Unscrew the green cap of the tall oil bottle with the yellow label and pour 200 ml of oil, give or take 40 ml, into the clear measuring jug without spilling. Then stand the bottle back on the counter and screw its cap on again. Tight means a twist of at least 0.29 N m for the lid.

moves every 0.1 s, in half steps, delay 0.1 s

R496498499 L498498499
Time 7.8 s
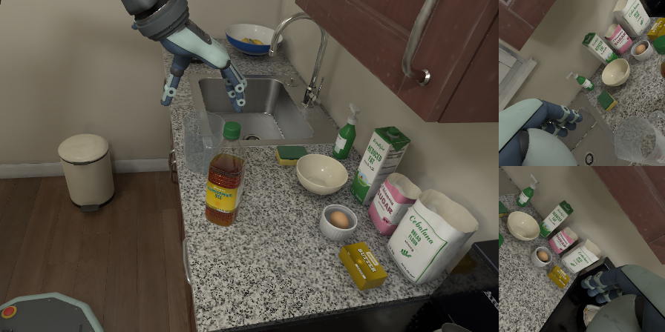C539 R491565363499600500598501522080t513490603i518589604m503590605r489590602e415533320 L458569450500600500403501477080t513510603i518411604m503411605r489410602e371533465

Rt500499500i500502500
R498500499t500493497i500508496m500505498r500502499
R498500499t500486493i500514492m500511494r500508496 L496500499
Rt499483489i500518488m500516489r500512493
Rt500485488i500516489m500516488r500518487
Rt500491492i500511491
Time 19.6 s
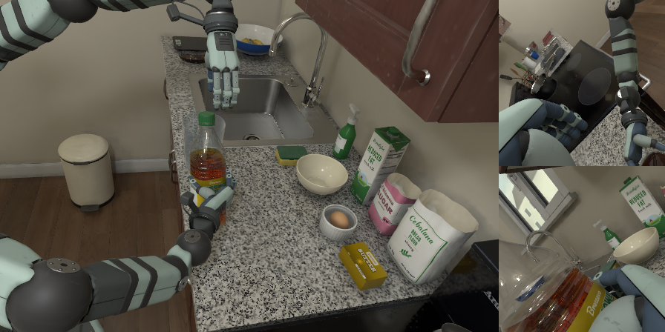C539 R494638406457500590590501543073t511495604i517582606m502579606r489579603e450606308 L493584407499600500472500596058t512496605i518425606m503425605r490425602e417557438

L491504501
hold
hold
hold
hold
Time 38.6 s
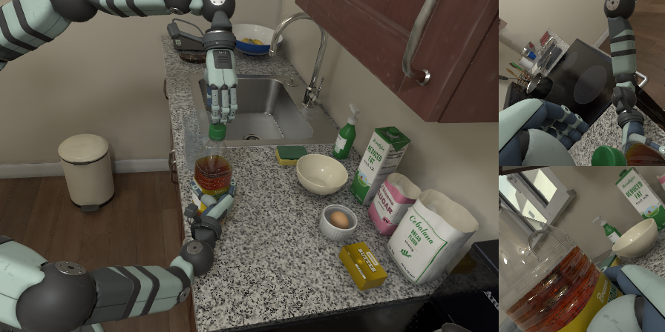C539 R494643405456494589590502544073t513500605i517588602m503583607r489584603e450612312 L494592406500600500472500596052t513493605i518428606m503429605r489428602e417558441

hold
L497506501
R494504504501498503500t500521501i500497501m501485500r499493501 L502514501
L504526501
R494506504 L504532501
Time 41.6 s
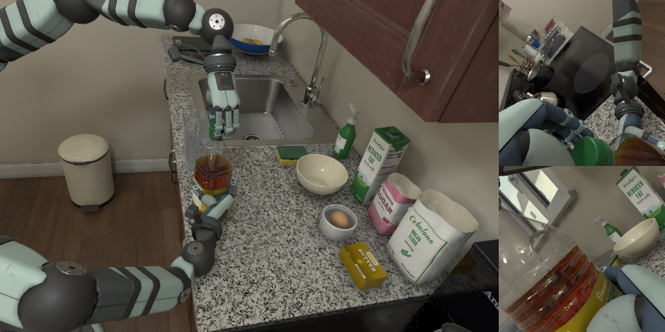C539 R494643405455493589589502545074t513500605i518589602m504583607r489584603e450613312 L496602405500600500462500593029t512484604i518442605m503441605r489447602e417559445

L499498504500462500500t505473492i499514496m501510497
Rt498521501i499497501r500494502 L497498501500462500500t507471490i499515495m500512496r501504499e492494510
L497498501500464500500t510468489i499516495m500513496r501505498
Rr500492502 L497498503500478500500t513467489
Lt515467488
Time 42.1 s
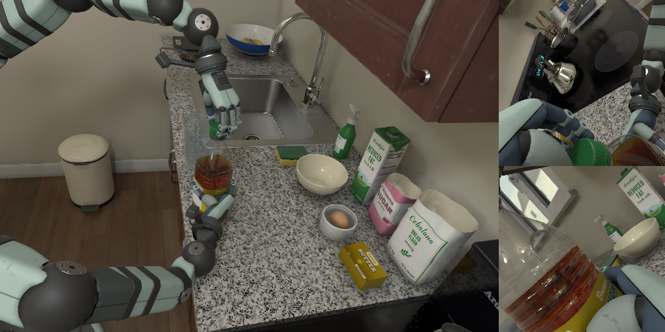C539 R494643405455493589589502546074t514500606i518590602m504583607r489585603e450613312 L496602405499600500435500576028t505483604i518445605m504440606r489447602e414555449

L499498504501496498500t516467488
hold
Lt517466487
L497498503500496500500
L497500503500486500500t518466487m499513495
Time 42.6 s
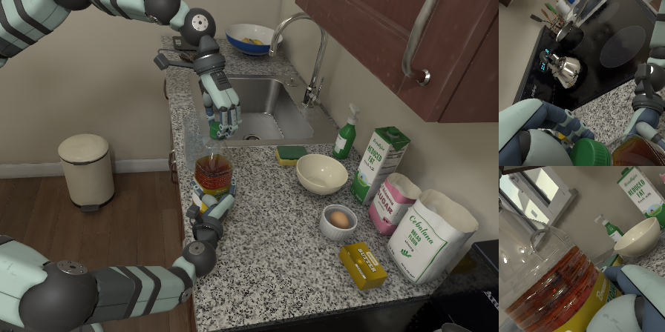C539 R495643405454493589589502546074t514500606i518590602m504583607r489585603e450613313 L496602405500600500432500574027t506483604i518445605m505440606r490447602e413555449

L497500503500474500500
Rt497521501i500497501 L499498504500468500500t519466487
L499500504500470500500
L497500501500482500500
Lt506469488i499519493m500511496r500501500
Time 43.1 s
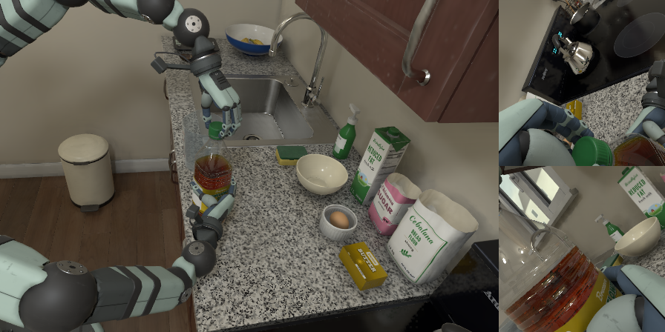C539 R494643405454493588589502546074t513499605i518589602m504583607r490584603e450613312 L496602405500600500420500560027t518482604i518442605m503442605r490451601e412553449

Lt497476492i499519494m501508498
Lt494475491i500520493m501508497
R497506503497504503500 L496498499500498500500t497480494i500516495m501506498
R495504503497510503500 L496498499500490500500t499493499i501506499m500502499
R495504503499518504500 L496498499500482500500t501500500i500499500m500500499
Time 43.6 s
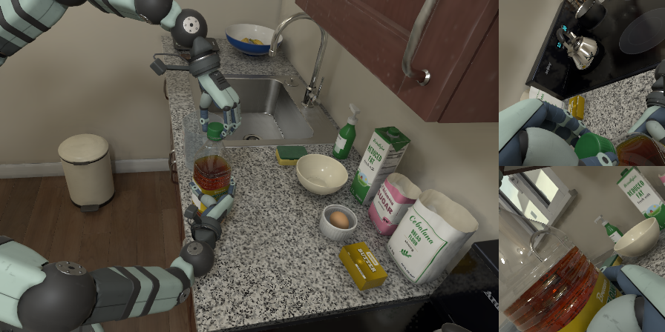C539 R494643405455493589589502545074t512499605i518589602m504583607r490584603e450613312 L496602405500600500418500557024t525480604i517442605m502444605r490451601e412553449

R493502502499532504500 L496498499500470500500m500499500r500499500
R493502502499544502500 L496498499500458500500t502499499i500499500m500499500
R490502499499554502500 L496498501500446500500t501499499i500499500m500499500r500498500
R490502499499560502500t500521501 L497498501500440500500t501502499i500496500m500497500r500496500
R492502499499562502500e496532507 L498498499501440498500t501503500m500496500r500496500
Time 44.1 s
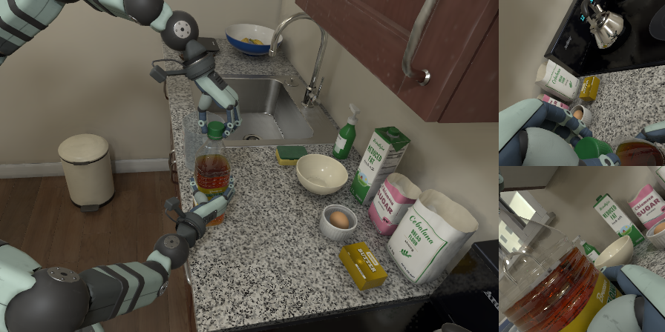C539 R494643406485493599599502515074t511499605i518589602m504583607r490585603e449611307 L496602405500600499404500527028t526482604i517440605m502441605r490450601e411550445

R491500501501562503500 L498498499503440499500i500498500m500498500
R491500501501556504500t501521501 L497498501502444501500t496502501r500495501
R491502501501550504500 L497498501500452500500t491500501i500501500m501500500r500492501
R493502502501540503500 L497498501500462500500t489499501r500492501
R493502502501528503500 L497498503500474500500t491499500
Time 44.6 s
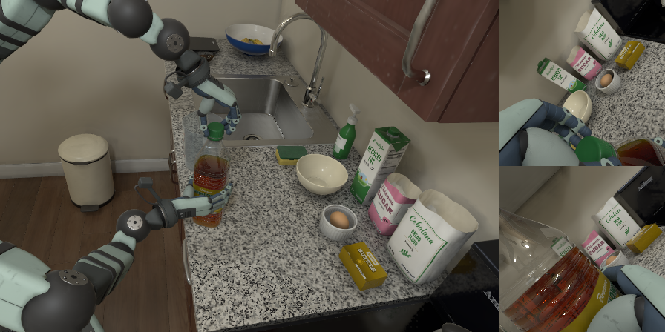C539 R495643406536493593593502464074t512499605i518589602m504583607r490585603e449621315 L496602405500600500403500475034t523485604i517437605m502439605r490444601e412550430

Lt494499500
L496500501500496500500
Rt502521501m500486500r499491502 Lt497498500
Lt497497500
hold
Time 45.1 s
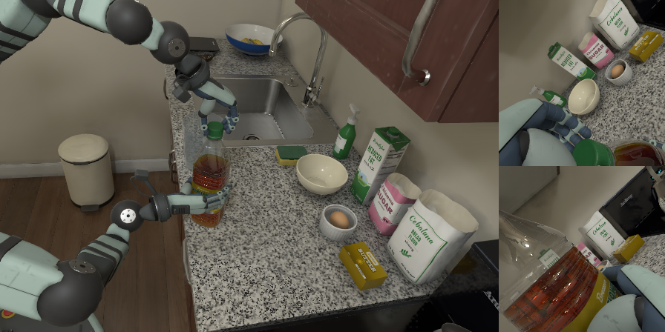C539 R495643407546492588589502454074t512499605i518589602m504583607r490585603e448625321 L496602405500600499407500463034t515485605i517438605m503439605r490438602e412551425

hold
R495502496501502504500 L494500504t497501499i501497500m500496500r500496500
Rt503521501i498498500r499492502 L491500508501502498500t496506499i501493500m500492500r500492500
R497502497501496503500 L492500506501512498500t495509499i500492500m500491500r500491500
R496502499501486503500 L493498502500526500500i500494500
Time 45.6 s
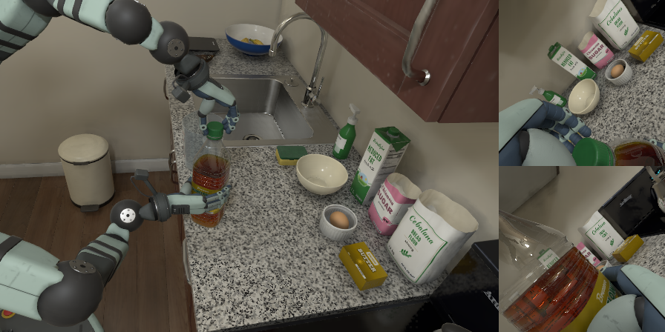C539 R495643406547493588588502453074t512499605i518589602m504583607r490585603e448625321 L496602405500600500407500464038t513486604i518435606m503435605r490435602e412551426

R498502499501476503500 L496498501500542500500t500504500
R499502497499466502500 L496500501500556500500t502501501e499500569
R500500500499458502500 L497500503497570501500
R502502501501452503500 L498500506497582501500
R504502501501450503500 L496500505498588499500t501499500
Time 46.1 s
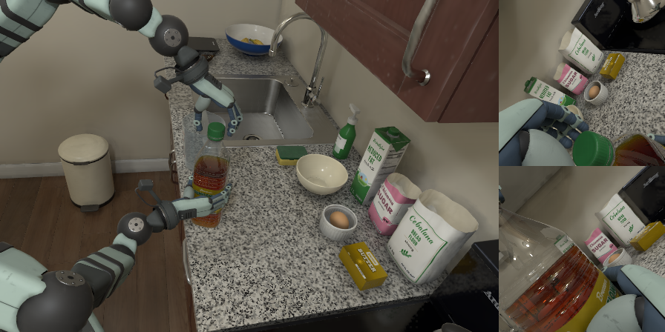C539 R494643406524493597597502476073t514500605i517589602m503583607r489585603e449617311 L495602405500600500400500507051t512493605i518430606m503429605r490429602e411549441

R502502501499448502500 L495500503498590499500
R501502503499448502500 L497498503500588500500
R501502503499450504500 L496500505500584500500
R501502504499454504500 L497500503498576499500
R499502504499460502500 L497500503498566499500
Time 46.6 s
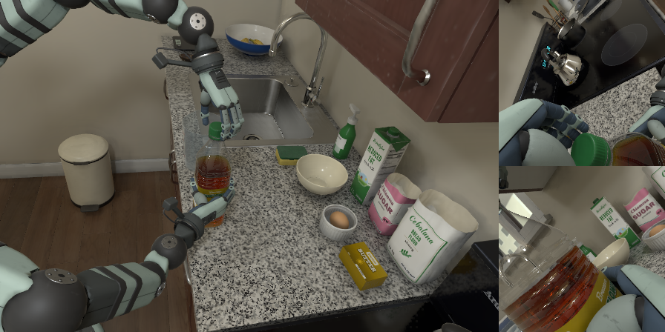C539 R494643405478493597598502522074t514500605i517589602m503583607r489585603e450610307 L495602405500600500436500577050t513492605i518430606m503429605r490429602e413555449

R496502505501470503500t500521501i501498501 L496498505500548500500
R494502504501480503500 L494498504500532500500
R492502506499490502500 L493498502500516500500
hold
hold
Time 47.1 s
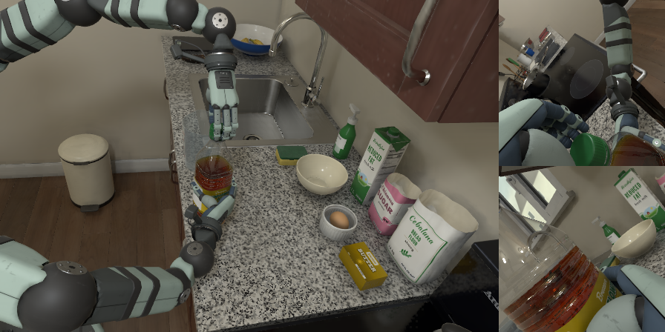C539 R495643405456494590590502544074t514499605i518589602m504583607r489585603e450612312 L495602406500600500472500596050t513492605i518430606m503429605r490429602e419560444

hold
L499500502t500499500i500501500m500502500r500502500
Rt499521501 L500500500t500495500i500505500m500505500r500505500
L498500499
Li500505500m500505500r500505500
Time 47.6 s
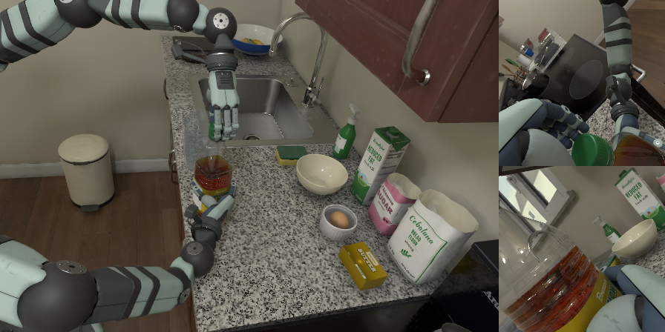C539 R495643405456494590590502544074t513499605i518589602m504583607r489585603e450612312 L496602405500600500472500596047t513491605i518431606m503431605r490431602e419561443

Lt500496500i500505500m500505500r500505500
Lt500496500i500506500m500505500r500505500
Lt500496500i500506500m500505500r500505500
Lt500496500i500506500m500505500r500505500
Lt500496500i500501500m500505500r500505500
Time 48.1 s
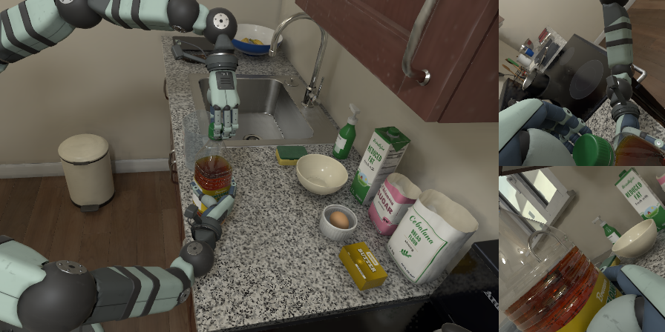C539 R495643405456494590590502544074t513499605i518589602m504583607r489585603e450612312 L496602405500600500472500596033t513485605i518439606m503438605r490438602e419561443

Lt500494499i500504499m500501500r500506500
R492502506501504504500 L497500503500490500500t501481495i500511497m501504498
R492502506501512504500 L495500503500476500500t502471491i499517495m501507497
R490502505499524502500 L495498503500458500500t502478493i499514496m501507497
R490502505499534502500e495496477 L493498502500442500500t503477494i499516496m500509498r500501500
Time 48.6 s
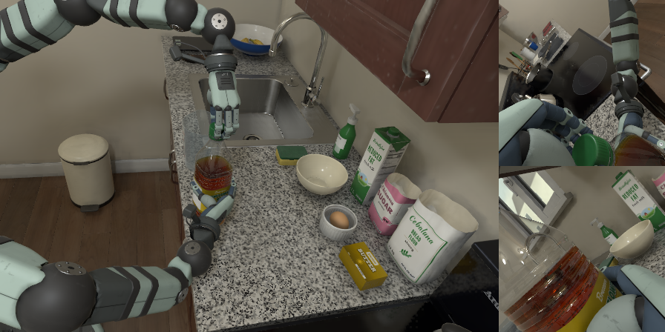C539 R495643405460493591591502541074t513499605i518589602m504583607r489585603e450612311 L496602405500600500464500593029t512482604i518440605m503439605r490445602e418559444

R491502503499542502500 L495498503500428500500t504477493
R491502501501548503500 L496498501501420498500t504476493e483480513
R492502499501552503500 L496498499501412498500t504475492
R492500498499554502500 L498498499500410500500i498516495m501509497
R492500498499554502500 L498498499500412500500t504474492i498517495
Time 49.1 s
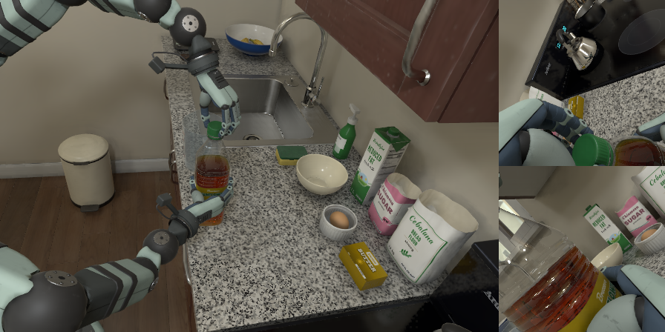C539 R494643407496492600600502504074t512499605i518589602m504583607r489585603e449612307 L495602406500600500413500550029t512482604i519441606m503440605r490446602e411552449

R492500498501552503500 L498498499503416499500
R492502498501548503500 L498498499503424499500t504473491
R494502498501542503500 L497498501500434500500t504472490i499518494
R494502498501532504500 L497498503500450500500m500510497
R494502498501522504500 L496498501500466500500t503471490i499519494
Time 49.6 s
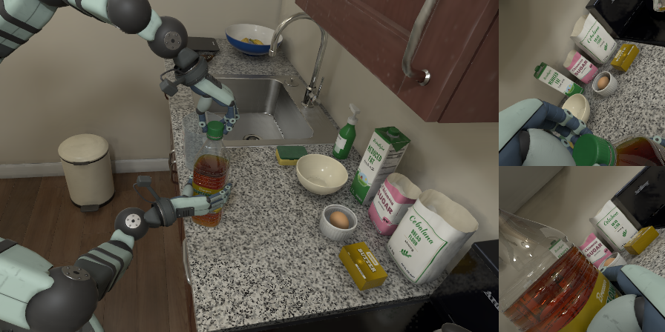C539 R494643407538492592593501462074t512499605i518588602m503583607r489585604e449621316 L495602405500600500402500479029t513482604i517441606m503440605r490446602e412550433

R496502499501514503500 L496498501500484500500
R497502497 Lt502470489i500520494
hold
Lt502469488i500520493m501510496
hold
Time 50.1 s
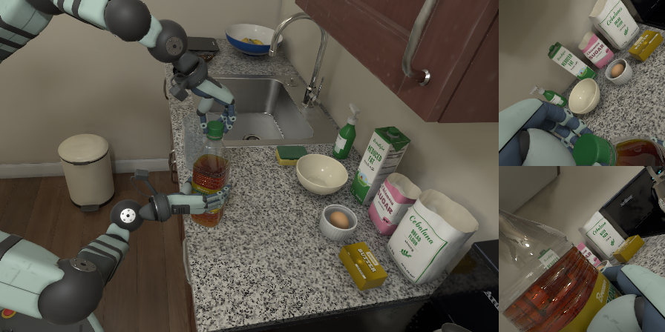C539 R495643407547493588588502453074t512499605i518588602m504583607r489585603e449624321 L495602406500600499407500464028t514481604i518441606m502441605r490446602e412551427

hold
L498498499
hold
Rt502522501i499498500m500486499
hold
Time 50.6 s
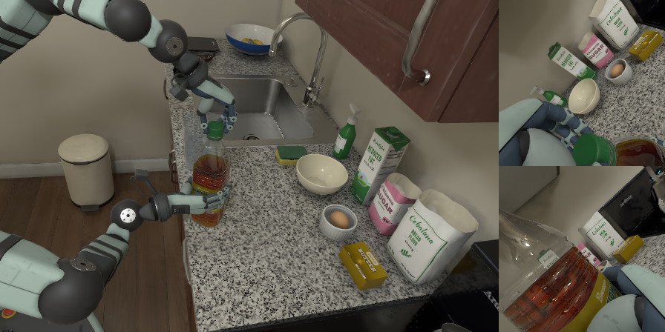C539 R495643407547493588588502453074t512499605i518588602m504583607r489585604e449624321 L495602405500600499407500464028t514481604i519441605m503441605r490446602e412551427

hold
L496498499t500484496i499511498m501505499
R495502496501500503500 Lt500501500i500501500m500501500
R497502497501492503500 L496498499500514500500i500499500m500499500r500499500
R497502497501484503500 L498498499500530500500
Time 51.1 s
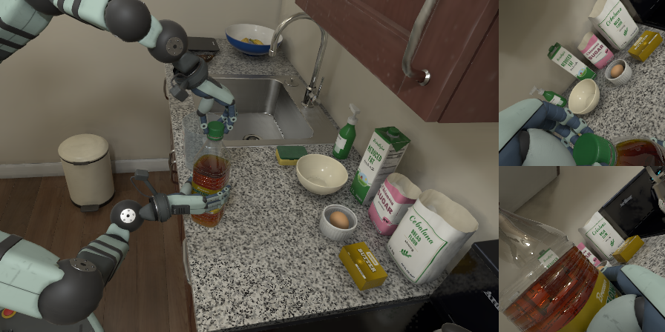C539 R495643406547493588588501453073t513499605i517588602m503583607r489585604e449624321 L495602405500600499407500464029t514482604i519440606m503440605r490446602e412551426

R499500497501472503500 L497500501500552500500t499500500i500499500m500499500r500498500
R502500501501460503500e501464446 L497500501500568500500m500499500r500498500
R503500499499454502500t500521501i500499501r500492501 L497498501498580499500t499505500i500496500m500495500r500494500
R504502499499450502500 L497500501498586499500t499507499i499493499m500491499r500488500
R504502501499450502500t499521501 L497500503498584499500t499508500i499491499m501489499r500487500
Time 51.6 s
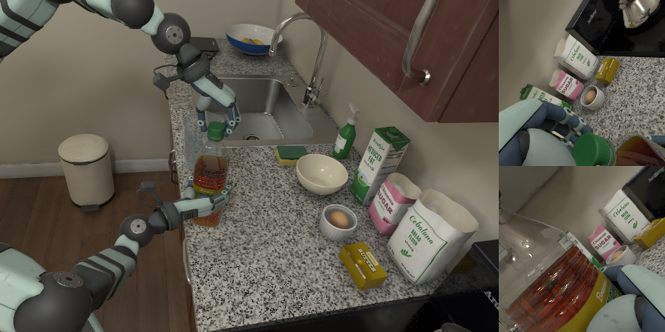C539 R494643406520493598598502480073t514499605i517588602m503583607r489584604e449616310 L495601404500600500401500514034t514484605i519437606m502437606r490443602e411549442

R502502501499456504500 L497500503498576499500i499494500m501494500r500490500
R500502500499464504500r500492501 L499498504500558500500t499502500i499498500m501499500
R499502502499474502500 L497500503500540500500
L495498503498522499500
R494502504499496502500
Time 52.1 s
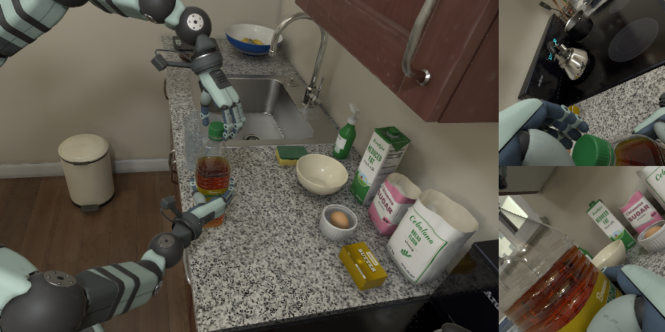C539 R495643405484493599599502516074t513499605i517589602m504583607r489584603e449610307 L496602405500600500427500569049t513492604i518430605m503429605r490430602e412553449

R494502504499498502500
hold
L497500501
R494502504
hold
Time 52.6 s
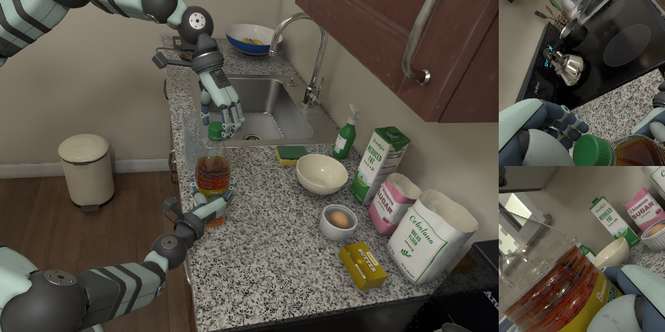C539 R494643405482493598598502518074t512499605i517589602m504583607r489584603e449610307 L495601405500600499430501571049t513491604i517430605m504430605r490430602e413554449

L497500503
hold
hold
L497500503
hold
hold
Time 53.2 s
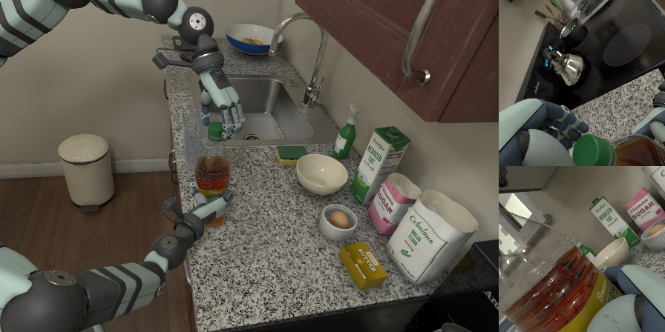C539 R494643405482493598598502518074t512499605i517589602m504583607r489584603e449610307 L496602405500600499430501571049t513491604i517430605m504430605r490430602e413554449

Lt500495500i500504500m500503500r500503500
L495498503t500494500i500505500m500505500r500505500
Li500505500
Lt500496500i500505500m500505500r500505500
Lt500496500i500505500m500505500r500505500
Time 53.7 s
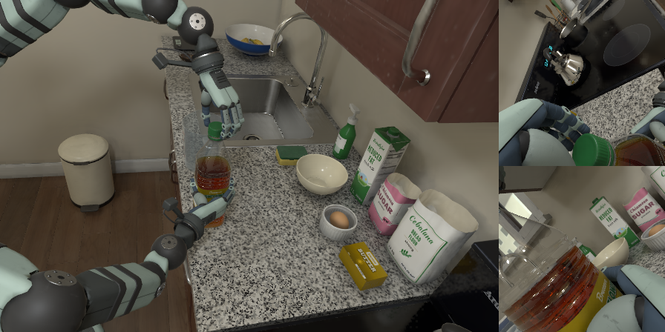C539 R494643405482493598598502518074t512499605i517589602m504583607r489584603e449610307 L495602405500600499430501571040t513487604i517434605m504433605r490434602e413554449

Lt500496500i500505500r500505500
Li500505500m500504500r500505500
Lt500501500i501500500m500504500r500505500
Li500499500m500502500r500505500
Lt501488498i500507498m500502499
